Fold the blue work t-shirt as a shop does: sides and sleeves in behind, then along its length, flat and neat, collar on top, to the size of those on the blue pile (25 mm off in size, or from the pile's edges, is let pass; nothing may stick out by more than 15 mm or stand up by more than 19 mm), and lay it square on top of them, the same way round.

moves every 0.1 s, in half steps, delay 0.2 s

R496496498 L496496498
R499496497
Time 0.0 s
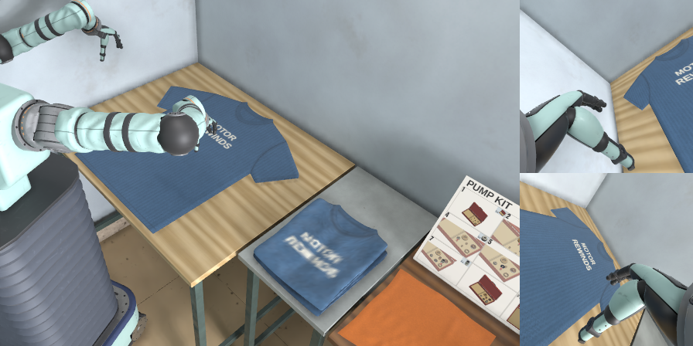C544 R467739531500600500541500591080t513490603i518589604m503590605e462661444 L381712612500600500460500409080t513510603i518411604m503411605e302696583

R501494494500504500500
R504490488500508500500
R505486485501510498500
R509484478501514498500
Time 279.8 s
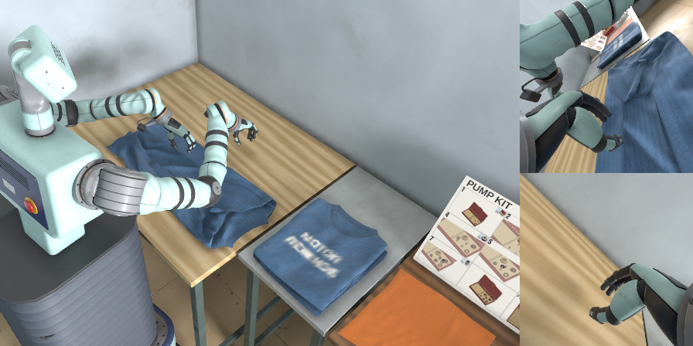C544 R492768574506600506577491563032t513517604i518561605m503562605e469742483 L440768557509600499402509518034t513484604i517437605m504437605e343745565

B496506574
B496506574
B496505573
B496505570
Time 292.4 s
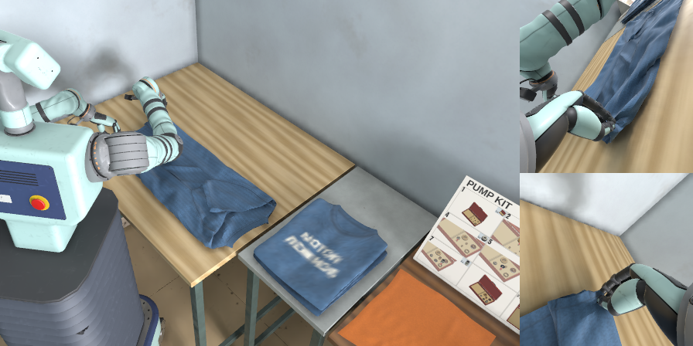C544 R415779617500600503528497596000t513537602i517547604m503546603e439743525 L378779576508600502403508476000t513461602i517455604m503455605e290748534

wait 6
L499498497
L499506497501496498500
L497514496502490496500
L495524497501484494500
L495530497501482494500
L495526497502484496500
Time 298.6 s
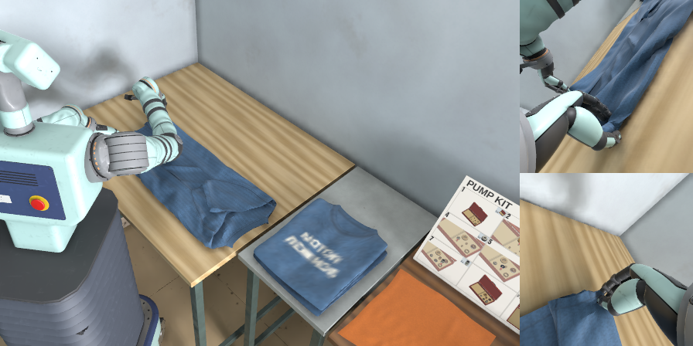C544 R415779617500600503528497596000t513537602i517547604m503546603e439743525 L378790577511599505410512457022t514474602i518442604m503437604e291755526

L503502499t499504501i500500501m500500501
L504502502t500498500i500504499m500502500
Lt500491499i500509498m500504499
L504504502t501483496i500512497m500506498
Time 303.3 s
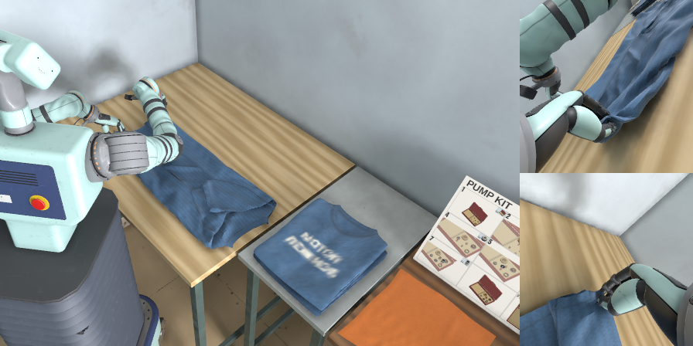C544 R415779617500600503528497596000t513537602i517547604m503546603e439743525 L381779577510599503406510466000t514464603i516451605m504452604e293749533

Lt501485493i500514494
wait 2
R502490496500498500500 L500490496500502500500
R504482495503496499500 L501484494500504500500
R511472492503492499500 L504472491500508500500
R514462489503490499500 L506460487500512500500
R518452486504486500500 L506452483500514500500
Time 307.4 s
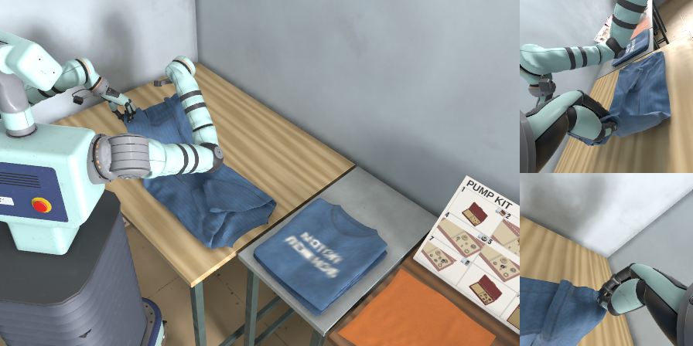C544 R446738590500599514493487599000t513537602i517547604m503546603e478739503 L405738549511599499401511502000t514463603i516451605m504452604e314726541

B483480500
hold
hold
B500500500
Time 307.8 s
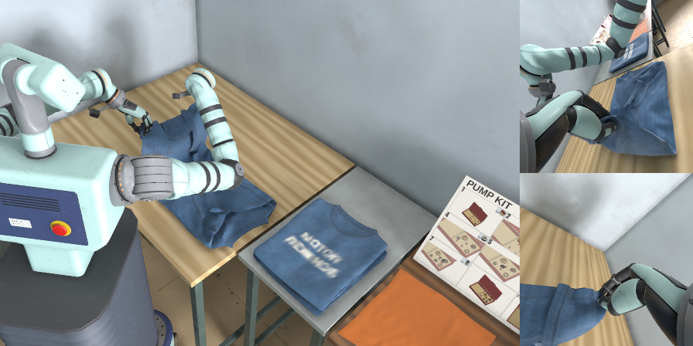C544 R459738577498599515494485599000t513537602i517547604m503546603e486739495 L418738536510600501401510503000t514463603i516451605m504452604e322726533

B499498500
B498497500
B497497500
B496496500
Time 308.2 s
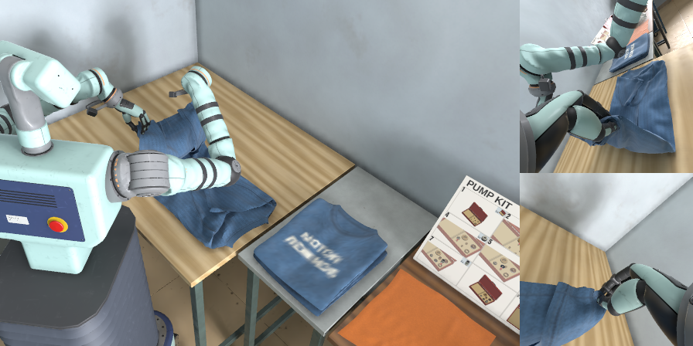C544 R456738580500599513493487599000t513537602i517547604m503546603e486739494 L415738538511599499401511502000t514463603i516451605m504452604e322726532

B496495500
B496495500
L498498499 B496495500
B495494500
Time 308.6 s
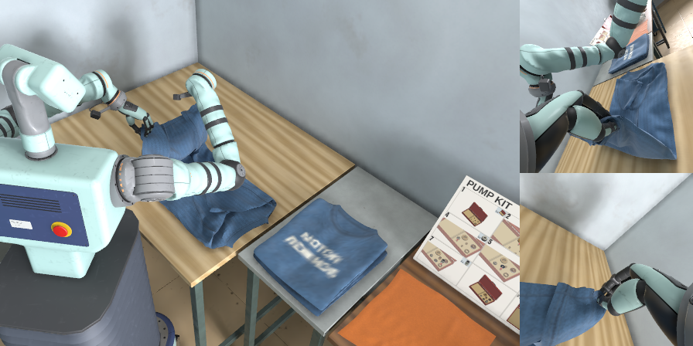C544 R459738576499599514493486599000t513537602i517547604m503546603e488739492 L418738535510599500401510502000t514463603i516451605m504452604e324726530

B495494500
B494493500
B494493500
B494493500
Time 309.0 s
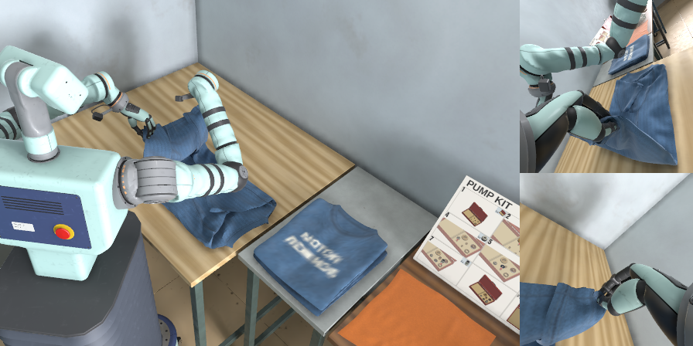C544 R462738574499599514493486599000t513537602i517547604m503546603e490739490 L420738533510599500401510502000t514463603i516451605m504452604e326726528

B494492500
B493492500
B493492500
B493492500
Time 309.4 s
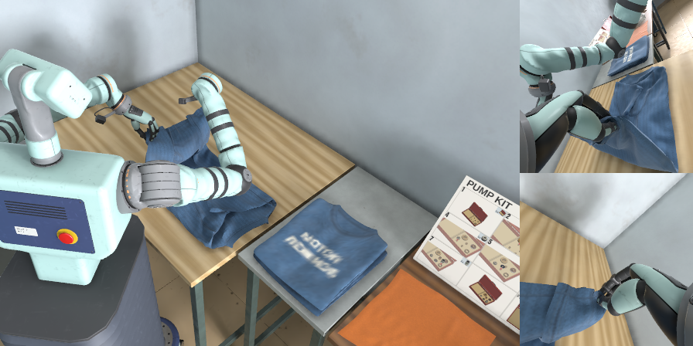C544 R465738571499599514493486599000t513537602i517547604m503546603e493739487 L423738530511599500401511502000t514463603i516451605m504452604e329726525

B493492500
B494492500
B494492500
B493492500
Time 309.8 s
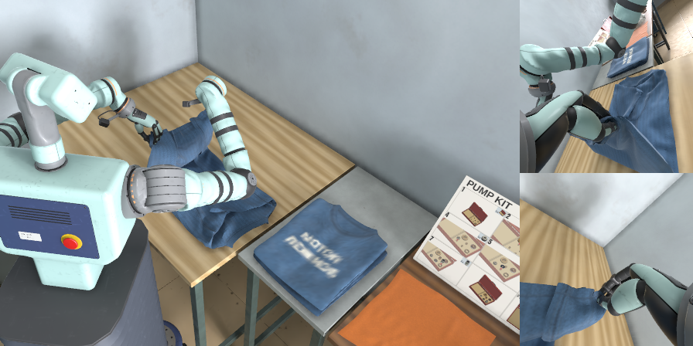C544 R468738567499599514493486599000t513537602i517547604m503546603e497739483 L427738526510599500401510502000t514463603i516451605m504452604e333726521

B494493500
B494493500
B494493500
B495494500
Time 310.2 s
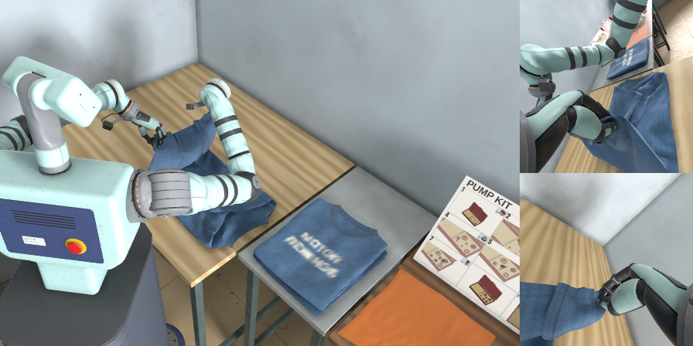C544 R471738564499599514493486599000t513537602i517547604m503546603e500739479 L430738523510599500401510502000t514463603i516451605m504452604e337726518

B496494500
B496495500
B496496500
B496496500
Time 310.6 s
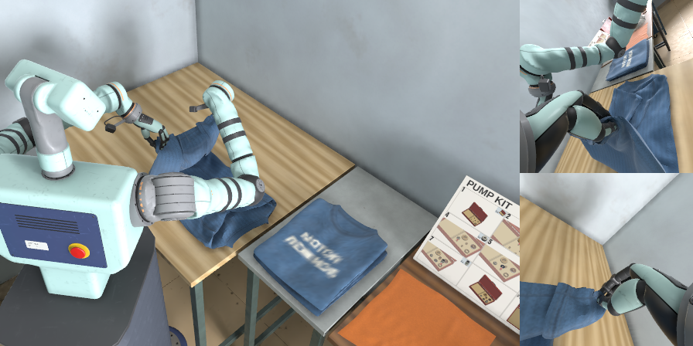C544 R474738562499599514493486599000t513537602i517547604m503546603e503739477 L433738520510599500401510502000t514463603i516451605m504452604e339726515

B497496500
B498497500
B498498500
hold
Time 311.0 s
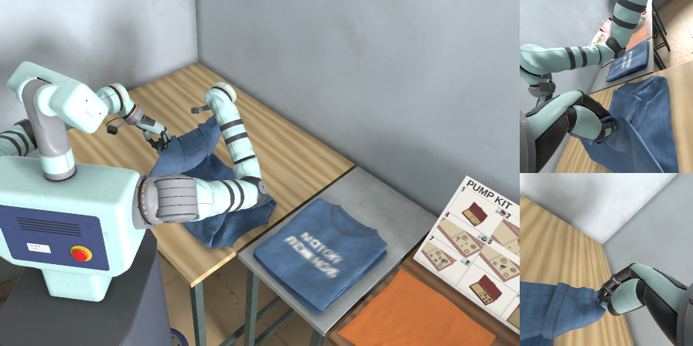C544 R475738560499599514493486599000t513537602i517547604m503546603e504739476 L434738518510599500401510502000t514463603i516451605m504452604e340726514

hold
hold
hold
hold
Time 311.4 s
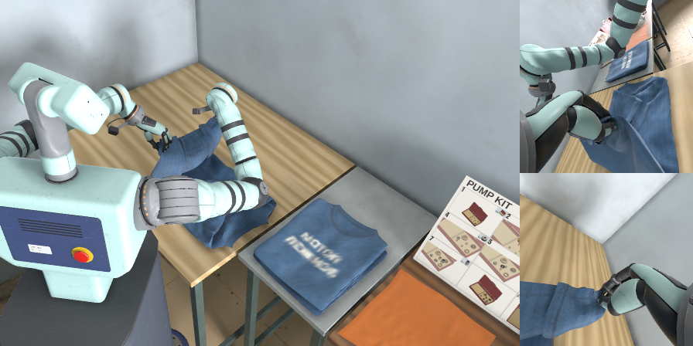C544 R476738559499599514493486599000t513537602i517547604m503546603e504739475 L434738518510599500401510502000t514463603i516451605m504452604e340726513

hold
hold
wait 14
R501496494 L501496494
R508496488502502501500 L506498487502500501500
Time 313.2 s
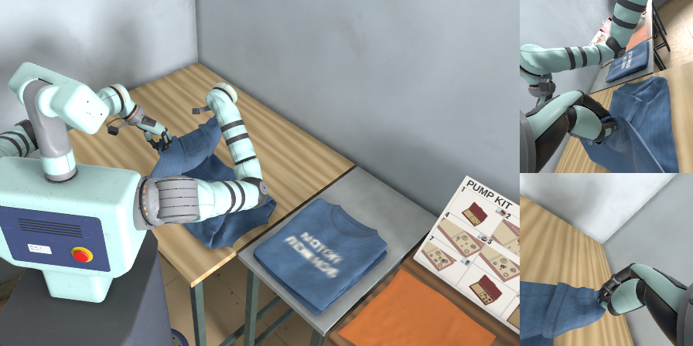C544 R476738560499599514493486599000t513537602i517547604m503546603e504739475 L434738518510599500401510502000t514463603i516451605m504452604e340726513

R516498481505502504500 L514498480504498502500
R522498473505502507500 L522498473505498504500
R530498466506504510500 L528500465506498505500
R537500460508504511500 L534500459508498506500
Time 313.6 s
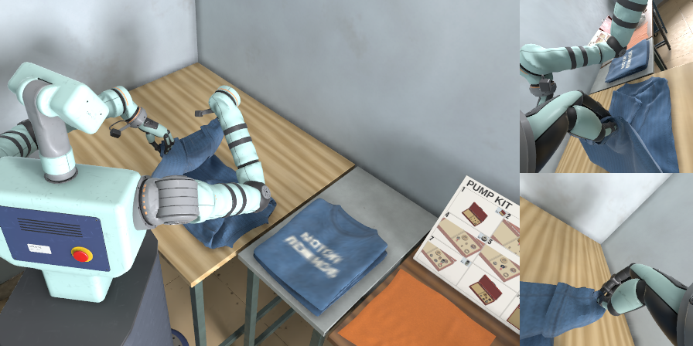C544 R478738557497599516495484599000t513537602i517547604m503546603e506740472 L437738515509600502400509502000t514463603i516451605m504452604e342725514

R542506456508504511500 L537504456507496508500
R545508453510506512500 L539506452507496508500
R545510453511506514500e509532433 L542510451510496507500
R544512452511506514500e500534431 L542512451512496508500
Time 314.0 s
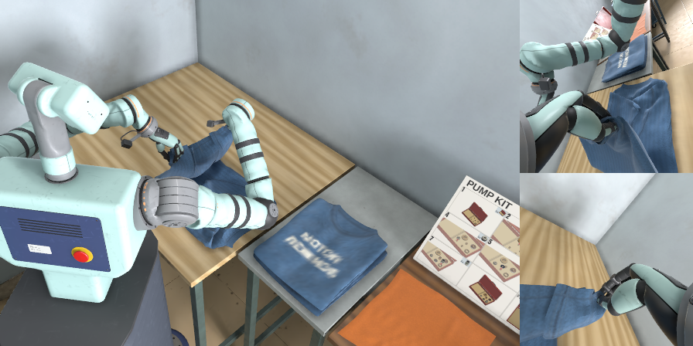C544 R489740547488596524501476597000t513537602i517547604m503546603e513746457 L446740505502600508400502499000t514463603i516451605m504452604e354721514

R543518454511508514500e494534430 L539518452508496506500
R542526456513508515500 L535524455506498505500
R538534459513506515500 L532532458505498503500
R534540463511506514500 L530536461505498503500e538524477
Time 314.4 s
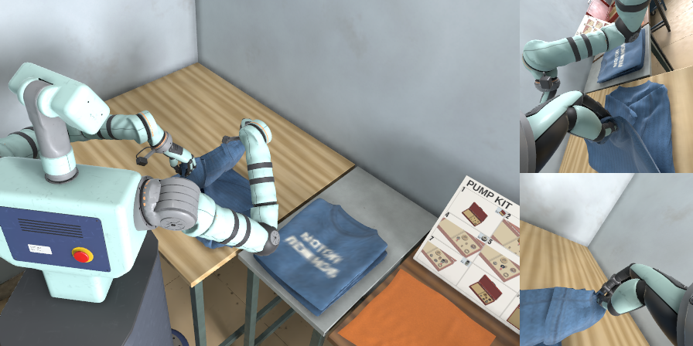C544 R499744537478592534509468594000t513537602i517547604m503546603e511754440 L456745495496599515400497497000t514464603i516451605m504452604e367719512

R528542467509506513500 L527538469505498503500
R523540471510504512500 L522538473504498502500
R520534478509504509500 L516534477504498502500e521500488
R515530483505504507500 L512528481e517484497
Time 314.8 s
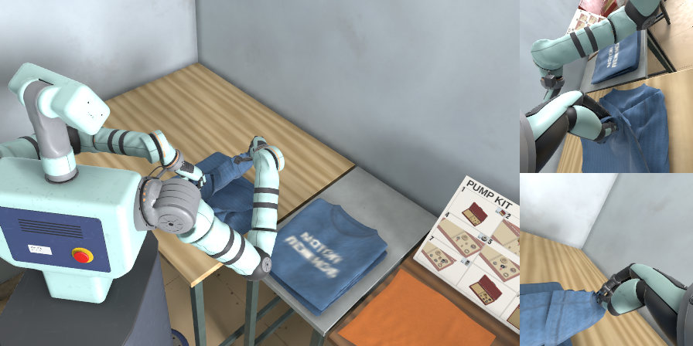C544 R505753531471587541516462591000t513537602i517547604m503546603e507759430 L462753489494598518400495495000t514464603i516451605m504452604e373723508

R509520487505502504500 L507518486e511482501
R502510492503502504500 L504510493500500500500e508486502
R500502496
hold
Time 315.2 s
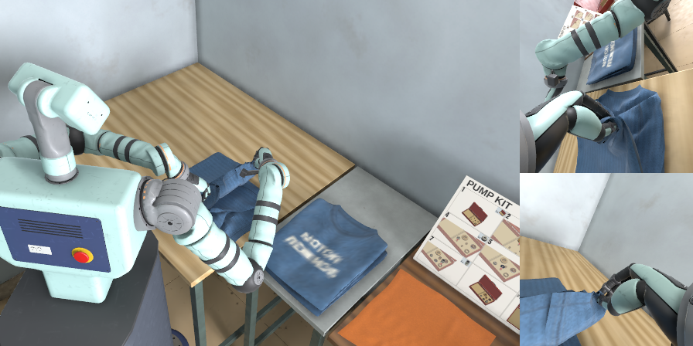C544 R508759528467583546520459589000t513537602i517547604m503546603e501763423 L465759486492598519400494494000t514464603i516451605m504452604e377720507

R498496499
hold
hold
hold
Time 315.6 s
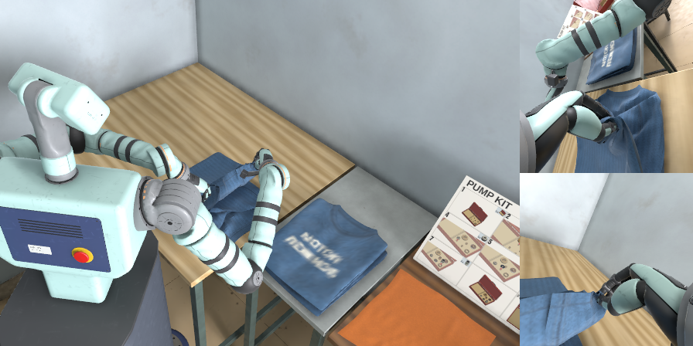C544 R508759528467583546521459589000t513537602i517547604m503546603e501763423 L465759486493598519400494494000t514464603i516451605m504452604e377720507

hold
R500502496 L501504494e504496500
R504510491499500497500 L504512491499500497500e504494500
R511522487495498496500 L509522487497502496500e505494498
R514532485493498496500 L513532482494504495500e508494497
R517542479493498496500 L515542478492504494500e511496496
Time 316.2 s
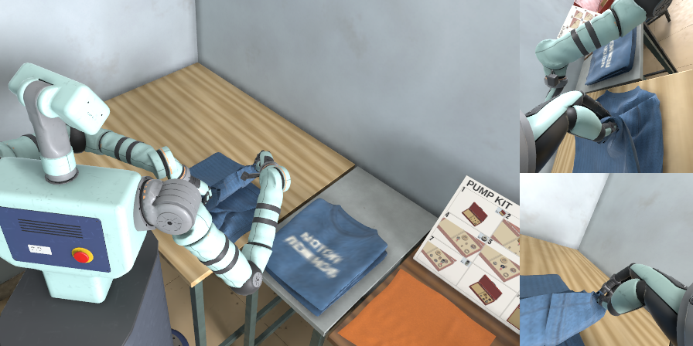C544 R509762527468584545520460589000t513537602i517547604m503546603e501763422 L466762485494598518400495494000t514464603i516451605m504452604e378720507

R520550478492498494500 L518550478491504491500e514496494
R520550478488500492500 L518552478491502491500e512496493
R517550479487500491500 L514552480489502490500e510512489
R513546482487498491500 L511548483489500490500e503532486
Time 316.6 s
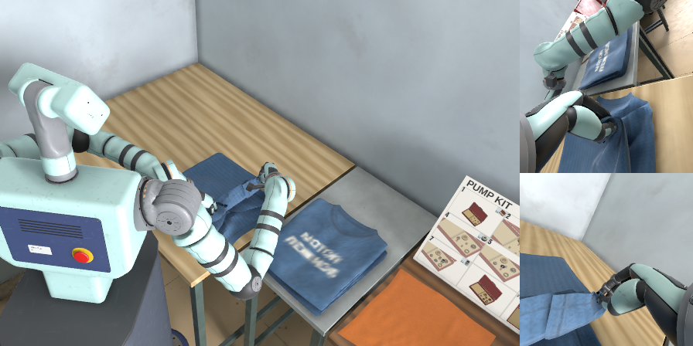C544 R514774522471588538517466593000t513537602i517547604m503546603e501763417 L471774479500599512400500497000t514463603i516451605m504452604e381718505

R510538485488498492500 L509540487491500491500
R507526490492500494500 L505528489495500493500
R504516493494500495500e496504505 L504516493498500495500
R500506496 L502508496499500497500
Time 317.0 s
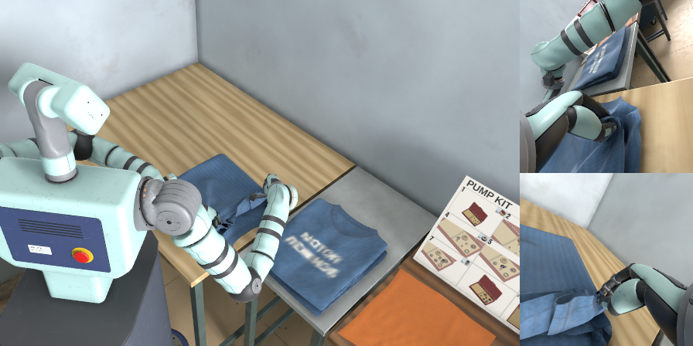C544 R517784519476592530515473595000t513537602i517547604m503546603e501763416 L473784476506600505400506497000t514463603i516451605m504452604e381725502

hold
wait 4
Rt501510496i500490497m500498500 Lt501487494i501513495
Rt500502499i500496498m500502500 Lt500496498i501506498m500500499
Rt500492502i500503501m500506502 Lt499507501i501499500m500497501
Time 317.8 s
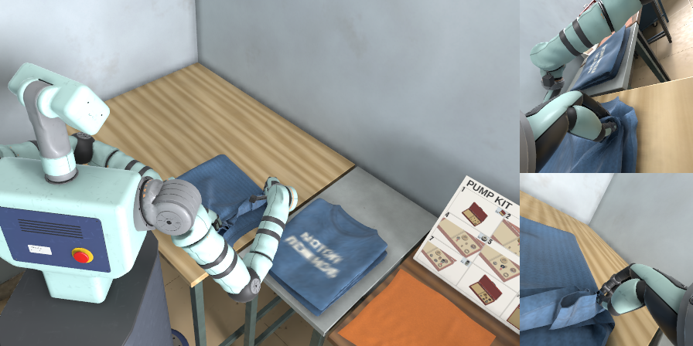C544 R518785518477593528514474596000t513537602i518547605m503546603e500763417 L474785476507600505400507497000t514463603i516451605m504452604e381726502

Rt499489503i499505501m500507502 Lt498510501i500496500m500495501
Rt499488503i500506501m500506502 Lt498511502i500495500
Rt500493501i500504500 Lt499507501
Rt500497500i500501500m500501500 Lt499503500i500499500
hold
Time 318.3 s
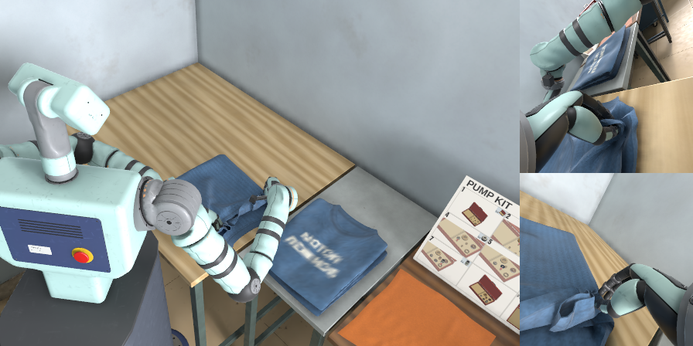C544 R518785518477593528514474596013t512527605i518552606m503553606e500763417 L474785476507600505400507497012t513473604i517448605m504448605e381726502

Rt500496500i500504500m500504500 Lt500505500i500495500m500495500
Rt500492500i500508500m500507500 Lt500508500i500492500m500492500
Rm500507500
Rt500495500 Lt500504500
